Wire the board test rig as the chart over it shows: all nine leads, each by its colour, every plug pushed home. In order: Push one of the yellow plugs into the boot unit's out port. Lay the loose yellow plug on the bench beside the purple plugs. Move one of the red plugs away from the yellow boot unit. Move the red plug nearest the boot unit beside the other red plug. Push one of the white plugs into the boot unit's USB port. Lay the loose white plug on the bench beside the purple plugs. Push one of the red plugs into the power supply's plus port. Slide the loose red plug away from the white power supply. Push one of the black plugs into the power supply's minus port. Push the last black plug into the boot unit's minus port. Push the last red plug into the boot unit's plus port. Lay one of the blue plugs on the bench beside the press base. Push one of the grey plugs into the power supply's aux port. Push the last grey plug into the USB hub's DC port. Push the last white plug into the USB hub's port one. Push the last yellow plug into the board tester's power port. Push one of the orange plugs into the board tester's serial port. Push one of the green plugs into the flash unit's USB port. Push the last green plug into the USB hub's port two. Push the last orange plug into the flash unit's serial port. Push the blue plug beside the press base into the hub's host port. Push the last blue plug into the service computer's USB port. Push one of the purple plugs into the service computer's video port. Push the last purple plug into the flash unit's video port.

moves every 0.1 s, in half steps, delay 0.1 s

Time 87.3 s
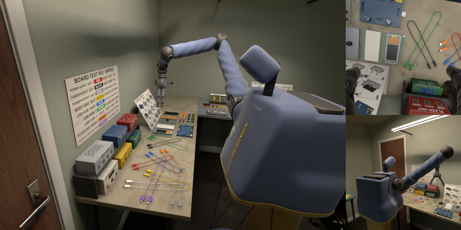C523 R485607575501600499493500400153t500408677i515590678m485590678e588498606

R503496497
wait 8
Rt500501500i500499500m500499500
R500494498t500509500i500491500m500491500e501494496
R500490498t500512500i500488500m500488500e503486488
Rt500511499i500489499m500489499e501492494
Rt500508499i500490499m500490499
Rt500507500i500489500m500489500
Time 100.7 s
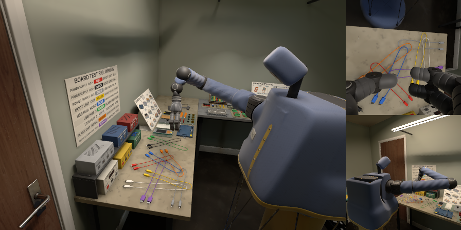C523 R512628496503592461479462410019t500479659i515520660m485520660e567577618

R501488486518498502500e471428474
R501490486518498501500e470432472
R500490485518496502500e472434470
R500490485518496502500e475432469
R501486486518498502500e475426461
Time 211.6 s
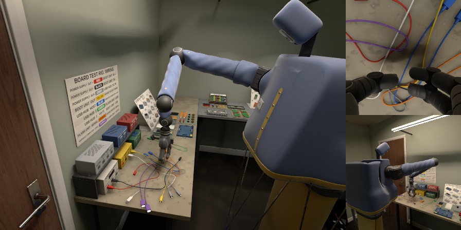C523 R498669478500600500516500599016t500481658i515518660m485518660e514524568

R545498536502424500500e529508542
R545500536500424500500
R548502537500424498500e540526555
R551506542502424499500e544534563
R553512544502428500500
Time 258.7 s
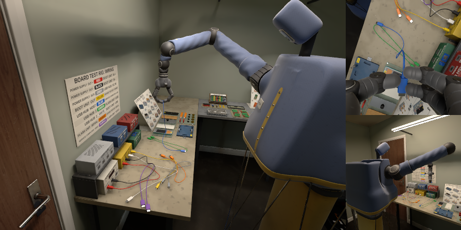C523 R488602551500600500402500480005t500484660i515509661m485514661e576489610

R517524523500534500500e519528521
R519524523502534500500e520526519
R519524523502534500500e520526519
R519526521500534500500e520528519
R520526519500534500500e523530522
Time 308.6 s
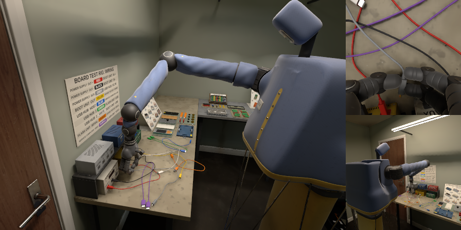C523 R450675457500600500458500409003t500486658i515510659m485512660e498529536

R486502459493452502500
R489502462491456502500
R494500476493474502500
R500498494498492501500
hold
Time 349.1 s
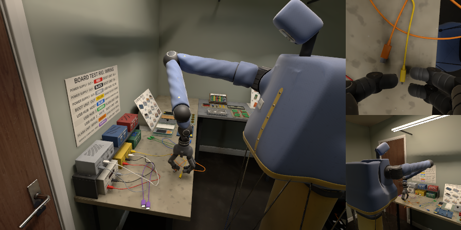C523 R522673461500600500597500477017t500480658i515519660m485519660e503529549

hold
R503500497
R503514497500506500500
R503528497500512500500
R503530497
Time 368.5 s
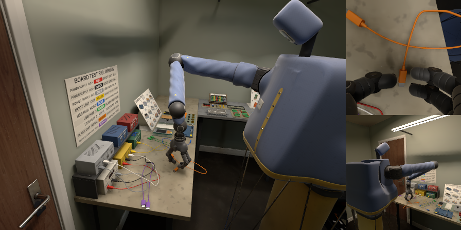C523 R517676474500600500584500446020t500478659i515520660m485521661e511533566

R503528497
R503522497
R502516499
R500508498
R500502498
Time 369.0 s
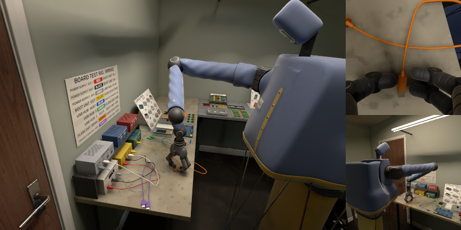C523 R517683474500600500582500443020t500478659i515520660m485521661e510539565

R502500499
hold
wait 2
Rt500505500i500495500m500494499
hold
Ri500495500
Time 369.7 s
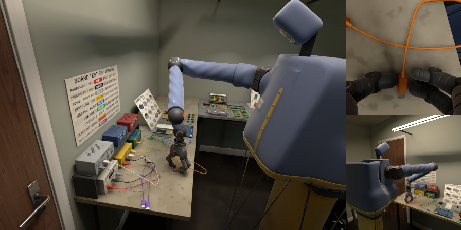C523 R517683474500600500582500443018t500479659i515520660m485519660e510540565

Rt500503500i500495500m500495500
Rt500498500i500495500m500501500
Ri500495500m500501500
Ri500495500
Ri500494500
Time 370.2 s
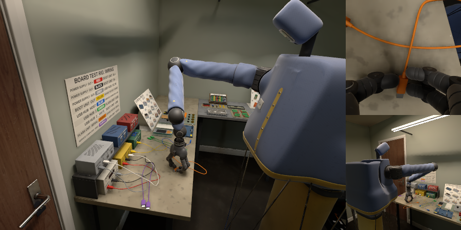C523 R517683474500600500582500443011t500481659i515512660m485516660e510540565

Ri500494500
Rt500504498i500498498m500498499
Rt500511495i500494495m500492496
Rt500517491i500489492m500487493
Rt500517490i500487492m500486493
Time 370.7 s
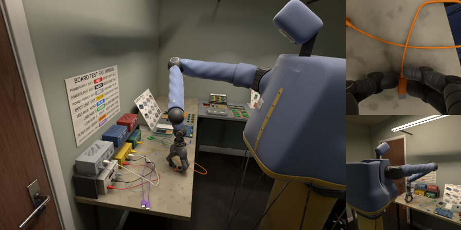C523 R517683474500600500582500443007t500482658i515508660m485515660e510540565

Rt500517490m500486493
R502492499
R502484499i500486492
R500476498t500517489m500486493
R501472496
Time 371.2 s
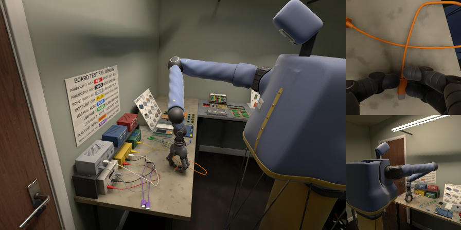C523 R517682474500600500582500443005t500483659i515507659m485514659e510539565

R501468496
R500466498
R502474499
R502488499
hold
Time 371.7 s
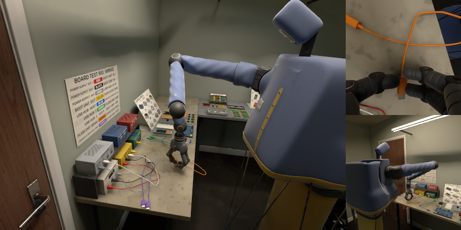C523 R517674474500600500582500443005t500483659i515507659m485514659e512533566

hold
hold
R499476522499506498500e526480537
R494452550497514497500e552462571
R488438573495524495500e577458598
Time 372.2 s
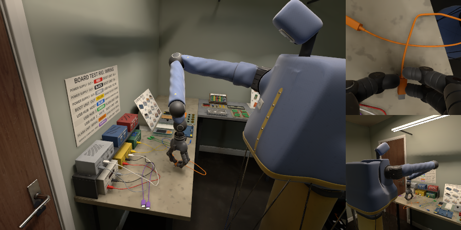C523 R517672476501600500581499441005t500483659i515507659m485514660e513531569

R483436584494530490500e590464603
R469450591492536490500e598478603
R453470595490540489500e599498597
R443488597490544489500e590514585
R439500596490546491500e583522572
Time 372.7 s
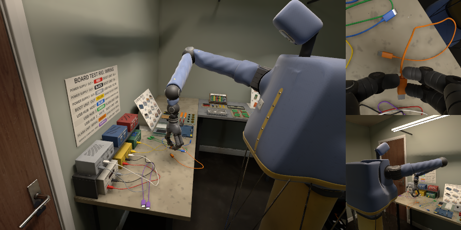C523 R509659500507599491559489420005t500483659i515507659m485514659e538523596

R437508594487546493500e580526566
R438510592487546495500e573530555
R435516587486546497500e558530541
R428524581486544499500
R424532574488540499500
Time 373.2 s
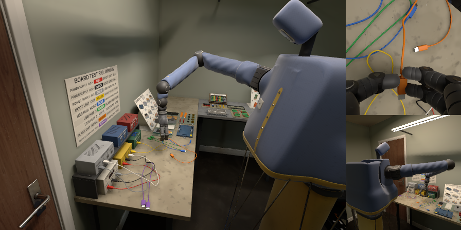C523 R493661523508597477522476406005t500483659i515507659m485514659e558530612

R423538569489536501500
R425538560491530502500
R430534550493524502500e488526497
R438528532497514503500e474516487
R451520514
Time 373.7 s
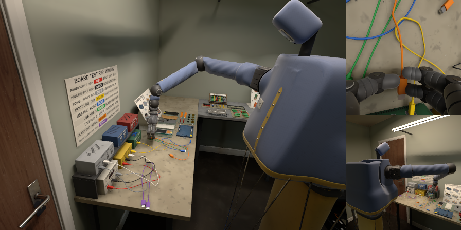C523 R469672544499593464487464408005t500483659i515507659m485514659e560539614

R473510501501502502500
hold
hold
hold
hold
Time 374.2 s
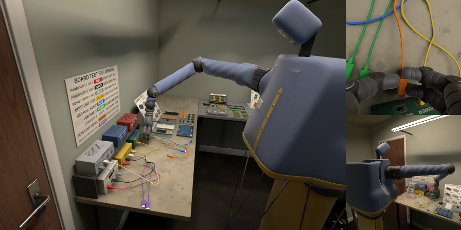C523 R462676546497593464485464408005t500483659i515507659m485514659e556540612

hold
R488498497511500499500
R476498498519500499500
R474500498515500498500
R480502499
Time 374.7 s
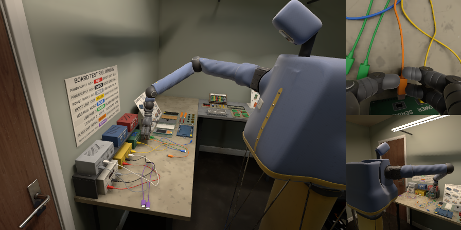C523 R459676547498595470485470406005t500483659i515507659m485514659e551539609

R487502501
R492502500
R494502499
R494502499
R494500499
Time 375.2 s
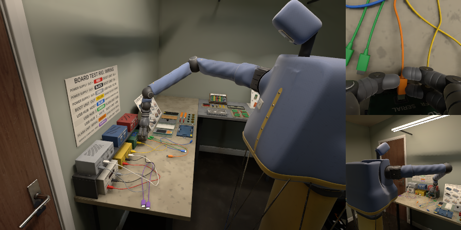C523 R455678547498596472484473405005t500483659i515507659m485514659e547540606

R496498499
R496496499
R496496499
R496496499
hold
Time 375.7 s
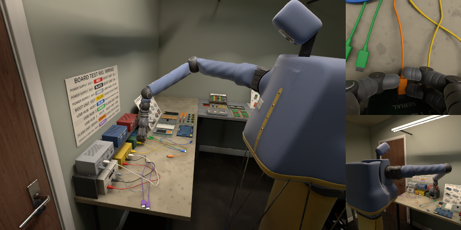C523 R454678547498596473484473405005t500483659i515507659m485514659e546540605

hold
R496494499500500502500
R494494500501500504500
R492494500501500504500
R492494500501500504500
R490494500500500506500
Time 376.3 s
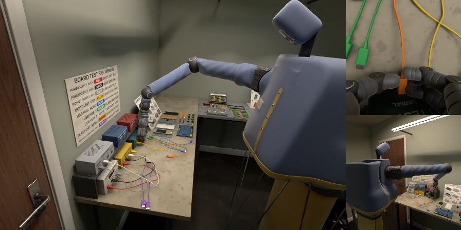C523 R453678547497596473485473405005t500483659i515507659m485514660e546540605

R488494499
R485492500
R483492502
Re489494493
hold
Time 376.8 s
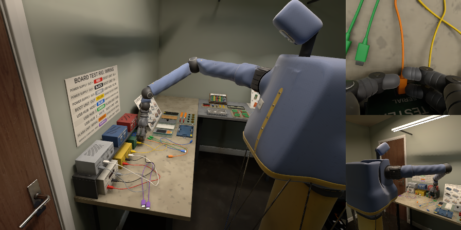C523 R451678548495596473486472405005t500483659i515507659m485514660e546541605

hold
hold
R498494500
R503496497
hold
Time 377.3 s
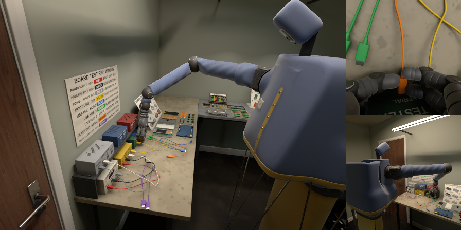C523 R451678548494596473486472405005t500483659i515507659m485513660e546540605

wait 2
R500496498t500518489
Rt500513492i500492495m500491495
Rt500503497i500503498m500499498
Rt500497500i500511500m500505500
Rt500495500i500512501m500506500
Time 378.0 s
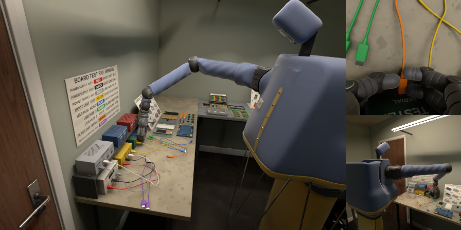C523 R452678548494596473486472405007t500483658i515509659m485515660e546540605

Ri500510502m500506501
R499494498i500504501m500505501
Rm500504501
R500494498t500501500
R503484497t500501500m500503501
R510472494504500499500
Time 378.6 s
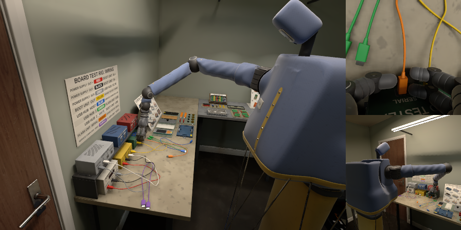C523 R452678548494596473486472405019t500478659i515520660m485520660e547540605

R523462489531500493500
R533456484553502486500m500499500
R520468485542500490500
R508486494m500498499
hold
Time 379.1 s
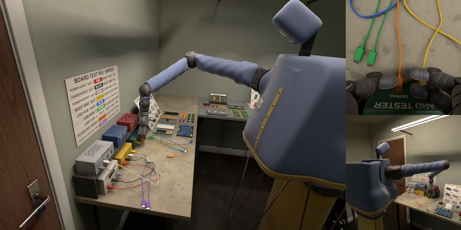C523 R456670546499600498485498401019t500479659i515520660m485521661e539531598

Rm500499500
hold
hold
hold
R501494494
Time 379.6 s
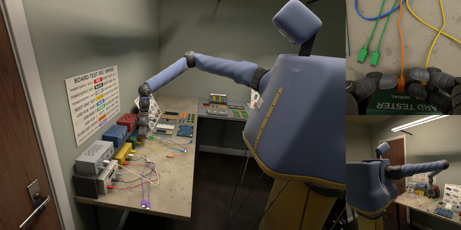C523 R457670547500600500485500401018t500479659i515520660m485520660e538530597

R501496496
hold
hold
hold
R527490517502512500500e520496517
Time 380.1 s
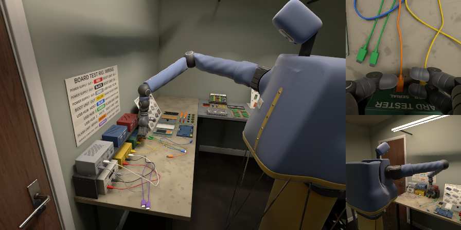C523 R456670546500600500485500401018t500479659i515520660m485520660e537530597

R549488541502524500500e546496538
R551496567500538500500e560514550
R544510581500550500500e560520548
R533520572500544500500
R522520551500530500500
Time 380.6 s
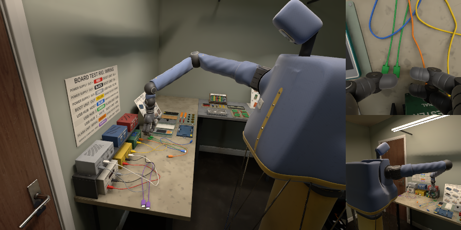C523 R467670560500600500458500409018t500479659i515520660m485520660e550531607

R512510526500514500500
hold
R502496499
hold
hold
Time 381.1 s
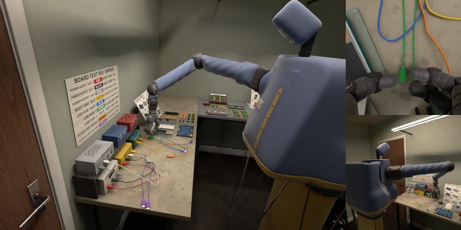C523 R469673567500600500446500416018t500479659i515520660m485520660e555534611

hold
R502498500
R502498500
hold
hold
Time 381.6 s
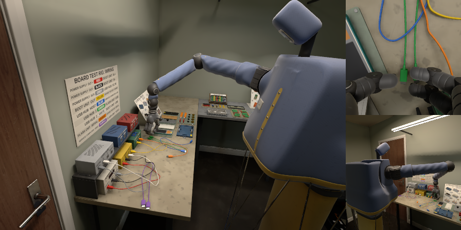C523 R469674568500600500446500416018t500479659i515520660m485520660e555534611

R502512499
R500526498e491530496
R502528500e498534501
R506522501e501528502
R506518501e500522500
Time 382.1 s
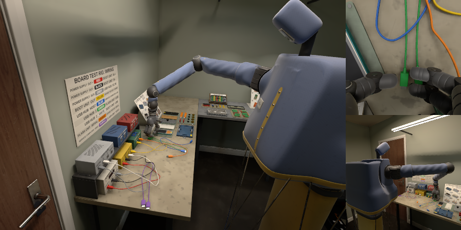C523 R469679568500600500446500416018t500479659i515520660m485520660e554538611

R504514501500502500500
R506502508500514500500
R513498516502526500500
R517498521500532500500
R516498518500530500500
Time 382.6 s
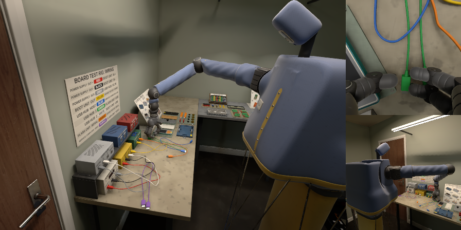C523 R471682571500600500435501424018t500479659i515520660m485520660e556541612

R508502508500518500500
R502506500
R500504498m500496498
Rm500496498
Rt500499500m500495498
hold
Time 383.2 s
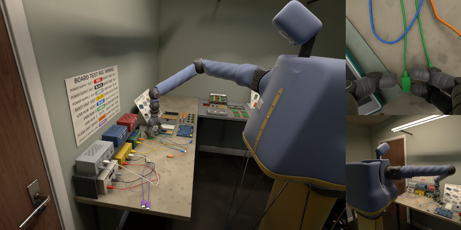C523 R472683573500600500427500431019t500479658i515520660m485522661e558543613

R504498499500498500500
R501498496500488500500m500494498
R500498494500480500500m500494498
R500498494500484500500m500495498
hold
Rt500500501
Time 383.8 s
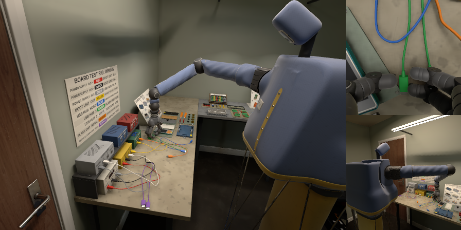C523 R472683572500600500435500424018t500479658i515519660m485518659e558543613

Rt500504500i500496500m500499500
Rt500505500i500495500m500501501
Rt500505500i500495500
Rt500504500i500495500
Rt500503500i500495500
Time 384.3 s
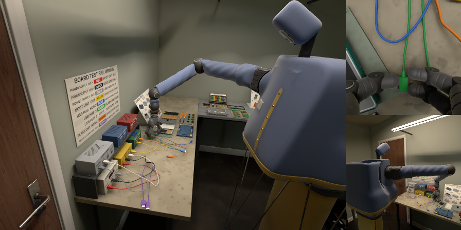C523 R472683572500600500435500424012t500483658i515516660m485518660e558543613

Rt500503500i500495500
Rt500503500i500495500
Rt500501499i500498499m500498499
Rt500507495i500493496m500493497
Rt500513491i500488492m500488494
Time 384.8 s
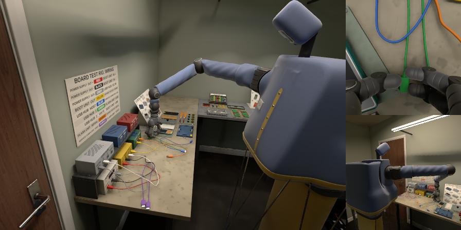C523 R472683572500600500435500424007t500486659i515512661m485518660e558543613

Rt500515489i500486491m500487493
R502500499502500500500t500516489i500485491m500486493
R502498499
R502490499
R502482499e495488497
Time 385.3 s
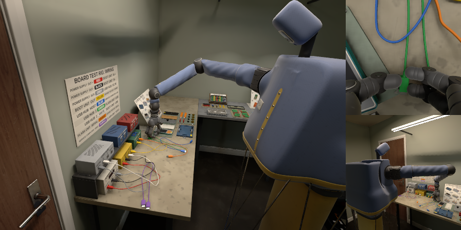C523 R472683572500600500435500424006t500486658i515512660m485517660e558543613

R503472497e500488500
R501468496e503490503
R503468497
R501466496
R502480499
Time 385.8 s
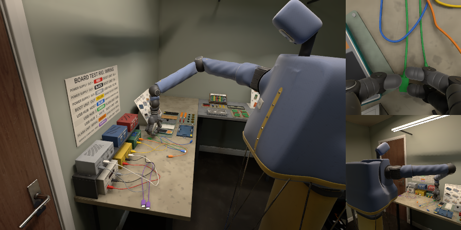C523 R472677572500600500435500424006t500486659i515512661m485517660e559539614

R500490498
hold
hold
R508466494500494500500
R515434489500488500500
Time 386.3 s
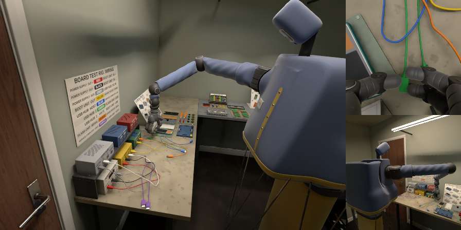C523 R472674572500600500435500424006t500486659i515512661m485517660e560538614

R519410482500482500500e517464506
R518400471500476500500e514458503
R507406448500470498500e497460495
R498420425500468498500e474464481
R488434410500468498500i500485490m500487494e456470470
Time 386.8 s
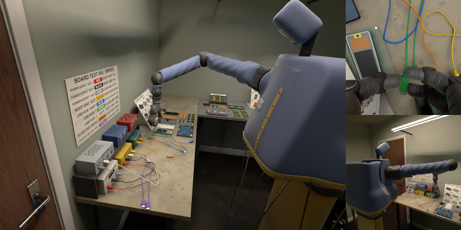C523 R476654567499600500448500414006t500486659i515512661m485517660e564529616

R477448403500468498500e442472461
R465468401500468498500e430476451
R454484404500472498500e421486443
R440496427500480500500e424498442
R429504453498488500500e437502449
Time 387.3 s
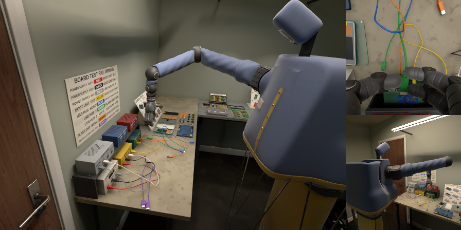C523 R467641540500600501479501402006t500486659i515512661m485517660e547521604

R436510482e454506462
R452508500
R474502504
hold
hold
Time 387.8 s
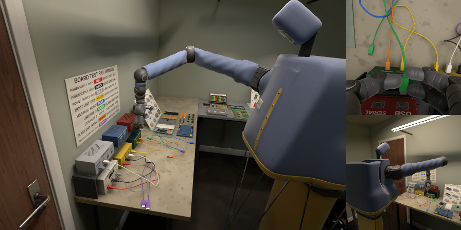C523 R452643535501600500484500401006t500486659i515512661m485517660e536521594

hold
hold
R488498499501498502500
R477498502
R475500502500500500500
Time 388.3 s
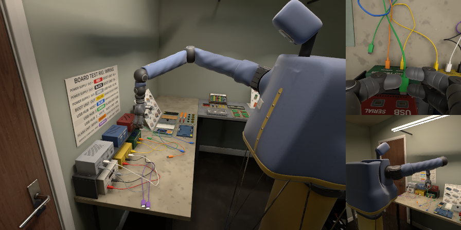C523 R451643535500600500485500401006t500486659i515512661m485517660e535521594

R479502501
R485504500
R492504500
R494502499
R496500499
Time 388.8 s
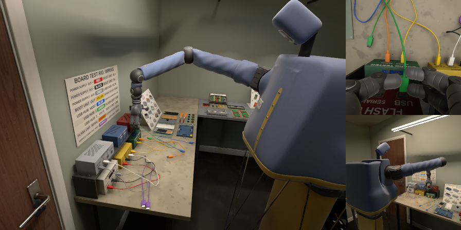C523 R445645536500600500485500401006t500486659i515512661m485517660e532522591

R496498499
R496498499
R496496499t500517489i500485491m500485492
R496496499
hold
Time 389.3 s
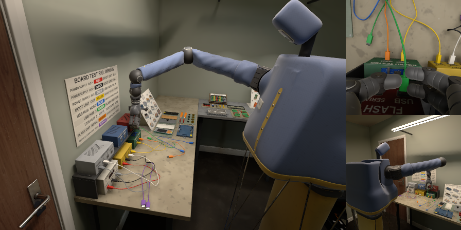C523 R444645536500600500485500401006t500486658i515512661m485517660e532523590

hold
R494496499501500502500
R492496500
R492496500
R490496500500500502500
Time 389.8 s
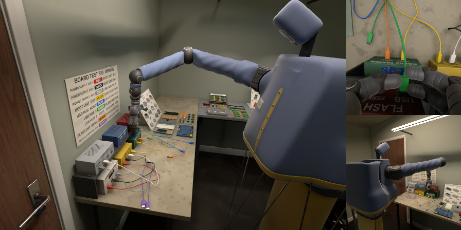C523 R443645536499600500485500401006t500486659i515512661m485517660e531523590

R488496499
R487496501501502502500
hold
hold
R499496498
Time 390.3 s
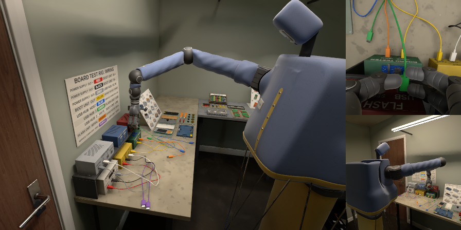C523 R442646537498600501485500401006t500486659i515512661m485517660e531523590

R504496499
R504496499500500500500
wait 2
R500496498
Rm500485492
Rt500511492i500490493m500489494
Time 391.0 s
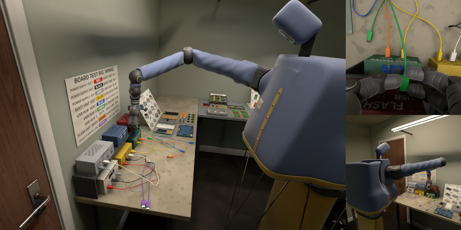C523 R442646537498600501485500401006t500486659i515512661m485517660e531523590

R500496498t500500498i500500497m500497498
Rt500493500i500507499m500502500
Rt500492501i500509500m500503500
Rt500492501i500508501m500504500
R500496498t500497500i500503500
Rm500503500
